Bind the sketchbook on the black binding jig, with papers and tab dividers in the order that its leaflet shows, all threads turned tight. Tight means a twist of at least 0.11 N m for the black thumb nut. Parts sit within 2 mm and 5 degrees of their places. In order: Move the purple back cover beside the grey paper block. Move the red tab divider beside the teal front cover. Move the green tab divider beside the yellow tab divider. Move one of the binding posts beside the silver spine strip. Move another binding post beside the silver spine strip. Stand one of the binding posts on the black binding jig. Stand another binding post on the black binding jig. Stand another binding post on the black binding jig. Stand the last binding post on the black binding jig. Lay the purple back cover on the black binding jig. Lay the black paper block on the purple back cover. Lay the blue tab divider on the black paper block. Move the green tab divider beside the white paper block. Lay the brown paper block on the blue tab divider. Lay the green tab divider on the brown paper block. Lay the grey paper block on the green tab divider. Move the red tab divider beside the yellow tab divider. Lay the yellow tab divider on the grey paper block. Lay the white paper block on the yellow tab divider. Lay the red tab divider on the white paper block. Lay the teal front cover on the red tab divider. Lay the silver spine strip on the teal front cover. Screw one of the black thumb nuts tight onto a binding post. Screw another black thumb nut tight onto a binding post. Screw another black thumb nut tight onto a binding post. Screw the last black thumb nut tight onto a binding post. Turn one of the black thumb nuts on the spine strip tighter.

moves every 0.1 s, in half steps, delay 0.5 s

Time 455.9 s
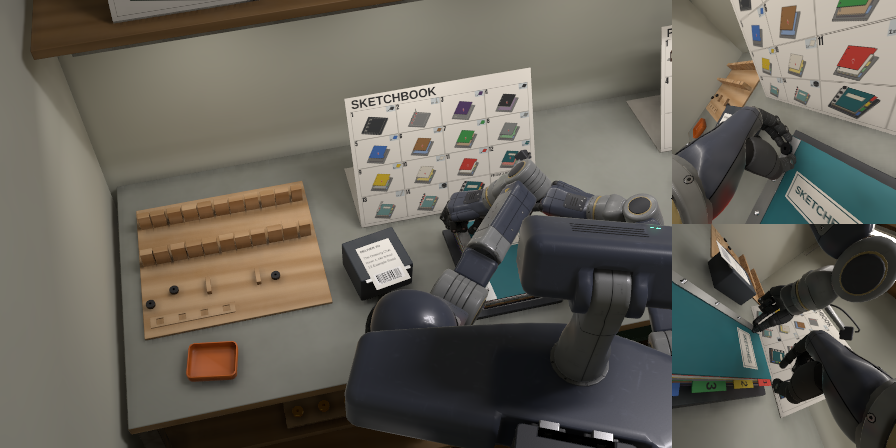C550 R595829523470583547415454525009t515530624i515564626m506544574r490540566l479539560e634801419 L557838524500600500592500461016t516469624i524437625m507438625r490460564l479461558e541795446

L498498498500568500500t500491497i500503499m500505498r500500497
L496498497500594500500t500494499i500502500m500504499r500500497l501499498
L496498497500604500500t499494499l501499498
L498498498500606500500t499493498i499503499m500504498r500500497l500500498
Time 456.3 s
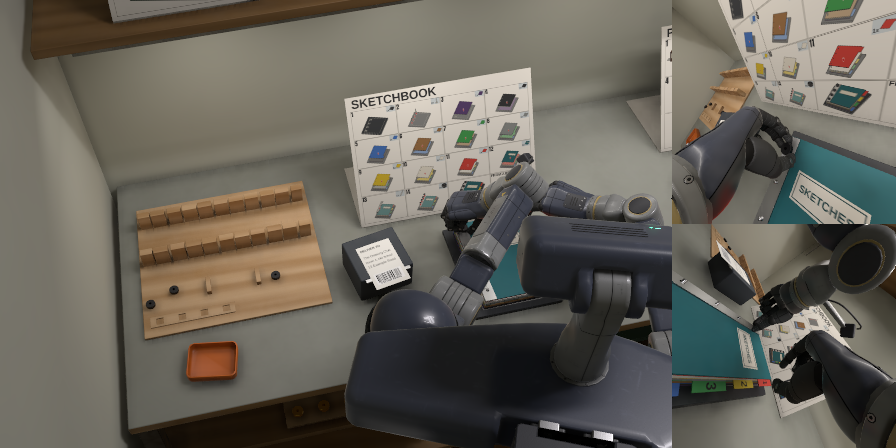C550 R595829523470583547415454525009t515530624i515564626m506544574r490540566l479539560e634801419 L557838524500600500586500448014t516467624i523439625m506439625r490460565l479461559e538799444

L498500498500608500500t499491497m500505498l500500498e442520481
L498500500500608500500t499490497i499504499r499500497l500500498
L498498500500606498500l500499498
L498498500500606498500t499490497m500506498r500499498l500499498
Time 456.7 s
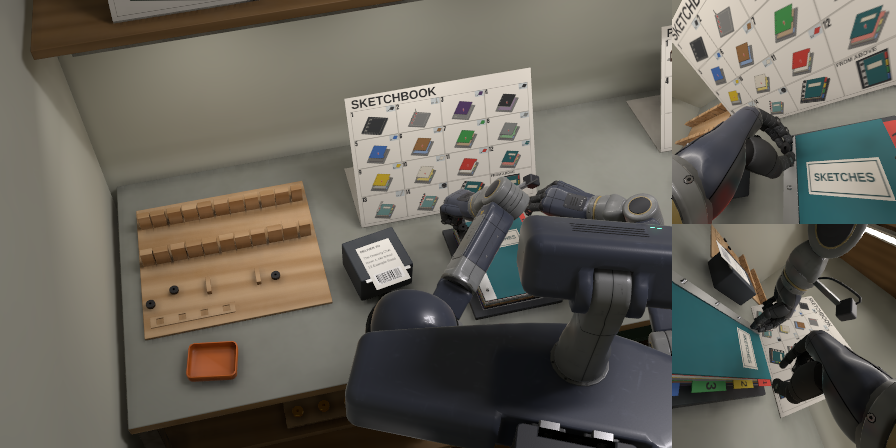C550 R595829523469583547415454525009t515530624i515564626m506544574r490540566l479539560e634801419 L557838524500600500538500407013t517467624i524439625m506439625r491460561l479460555e527809435

L496498499500606498500t498490497
L498498500498606500500
L498498500498608500500r499499499l500499499
L498498500498598498500
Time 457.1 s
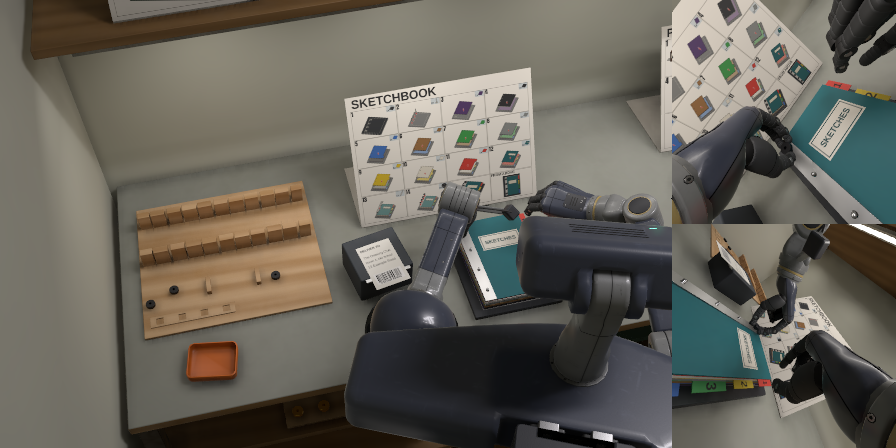C550 R595829523470583547415454525009t515530624i515564626m506544574r490540566l479539560e634801419 L557838524499600500459499409013t517467624i523439625m506439625r490460558l479460553e516812433

L498496500498558498500
Li500505499r500498499
hold
hold
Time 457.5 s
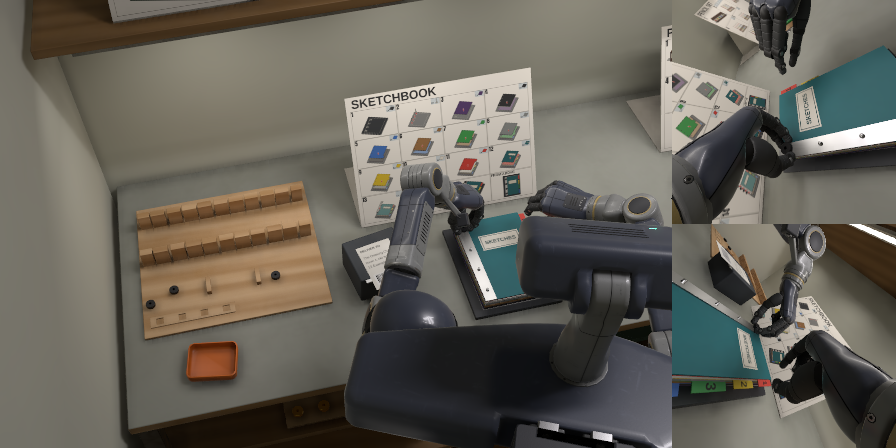C550 R595829523470583547415454525009t515530624i515564626m506544574r490540566l479539560e634801419 L556838524499600501406499467013t516467624i523439625m506440625r490459557l479459551e511802446

Lt497494498i499502499m500504498
L500498498
L500498498500496500500t499497499i500501499m500502499
L500498498500490500500t501500500i501500500m500501500
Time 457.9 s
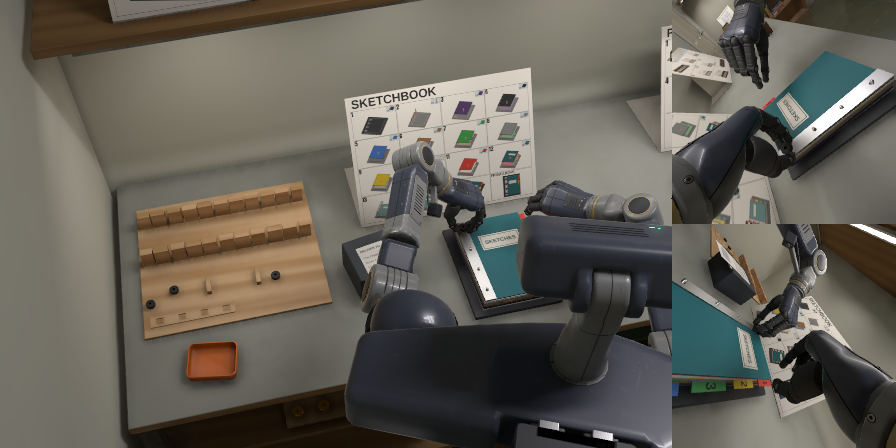C550 R595829523470583547415454525009t515530624i515564626m506544574r490540566l479539560e634801419 L556838525500600500400500492012t516467624i524439625m506439625r490457556l478458551e512795452

L499498496500466500500t501501500i500499500m500499500
L499500496500430500500t500503500i500497500m500497500
L501500496500408500500i500497500
L503498496500402500500
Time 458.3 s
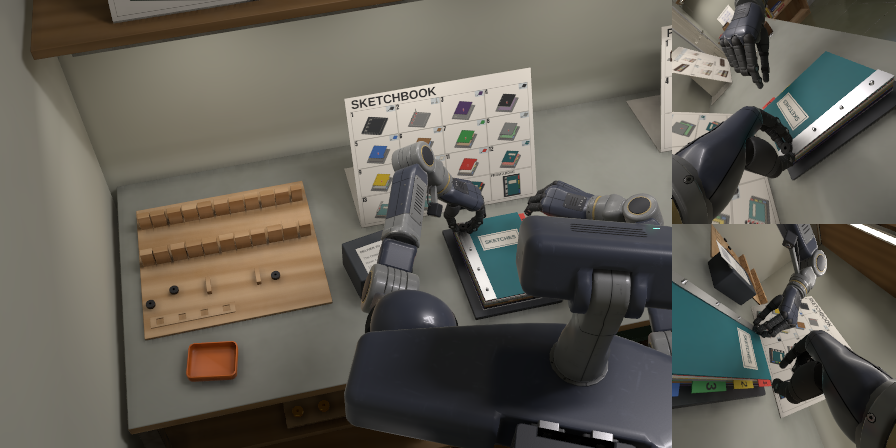C550 R595829523470583547415454525009t515530624i515564626m506544574r490540566l479539560e634801419 L556838525500600500400500491013t516467624i524439625m506439625r490457556l478458551e512795452

L503498496500402500500
L503500496500402500500m500498500r500502504l500501504
L503500496500402502500t499501500l500501503
L505500497500402502500i499499500m500499500r500502507l501502506
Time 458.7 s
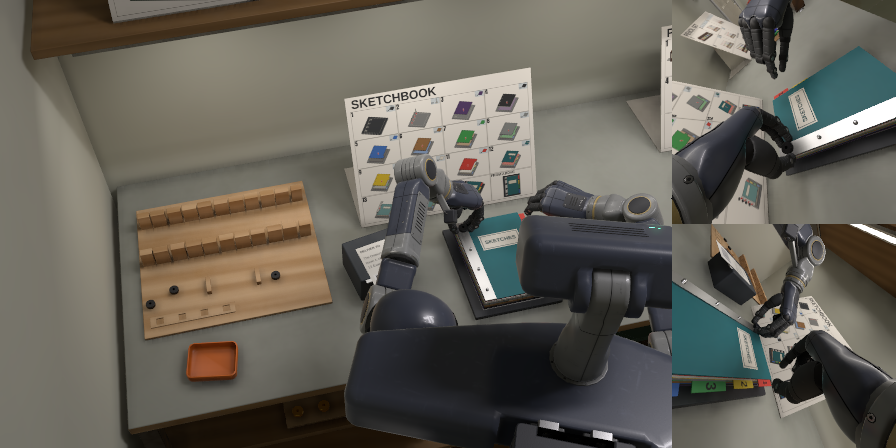C550 R595829523470583547415454525009t515530624i515564626m506544574r490540566l479539560e634801419 L556838524500600500415500447019t516470624i524436625m506437625r490457556l478458551e511806442

L504500499502402502500
L502500498500402502500l500500503
L502498498500400502500r500500502l500500502
L502498498500400502500r500500502
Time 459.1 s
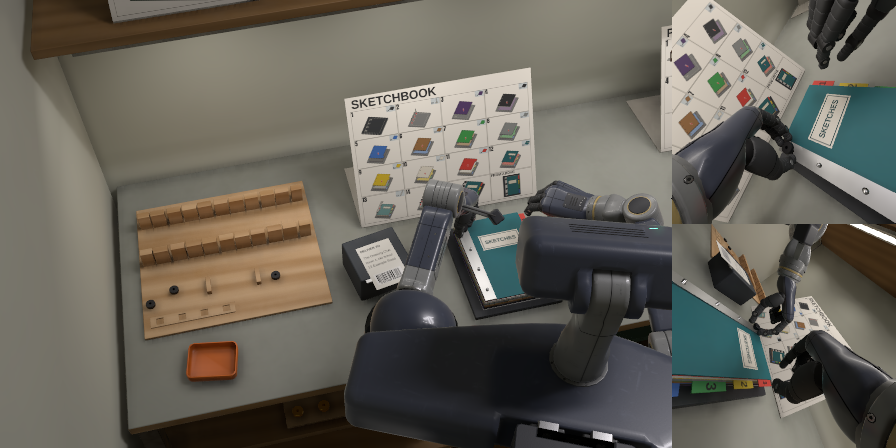C550 R595829523470583547415454525009t515530624i515564626m506544574r490540566l479539560e634801419 L556838524500600500473500404021t516471624i524435625m506435625r490458559l478459553e517812433

L502500498500402502500
L500500498498402500500r500500502l500500501
L501498496500428500500r500501501
L501496494500468502500
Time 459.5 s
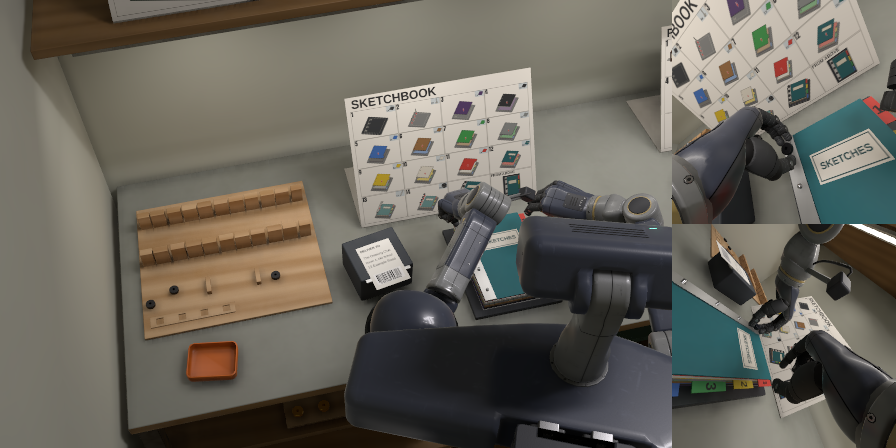C550 R595829523470583547415455525009t515530624i515564626m506544574r490540566l479539560e634801419 L557838524500600500546500411022t515471624i523434625m506434625r490459563l478460558e527809436

hold
hold
L498498498500500500500
hold
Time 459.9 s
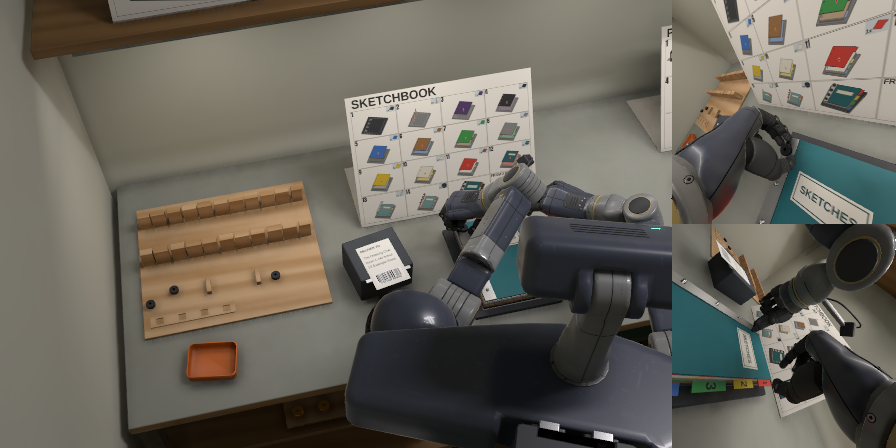C550 R595829523470583547415454525009t515530624i515564626m506544574r490540566l479539560e634801419 L557838525500600501591500459022t515471624i523435625m506434625r490459566l478461559e540796446

Lt500496501i500503501m500505500
L500500498500504500500
L498500498500510500500t500496500i500504500m500505500
L498498498500514500500i500502499m500501499
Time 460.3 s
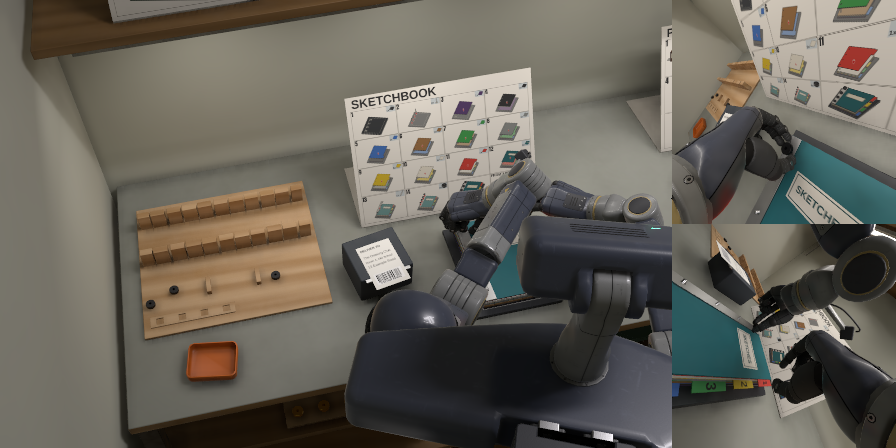C550 R595829523470583547415454525009t515530624i515564626m506544574r490540566l479539560e634801419 L557838524499600500593501462022t515471624i523435625m506434625r490460566l478460559e541795447

L498500498500518500500t500493497i500503498m500503498r500500499l501500499
L498500498500526500500t501488496i499504498m500505497r500500497l501500497
L498498498500540500500t501488496i499505499
L498498498500568500500m500505498r500500497
L498498498500594498500t499494498i500503499m500503499r500500497l501500498e434552459
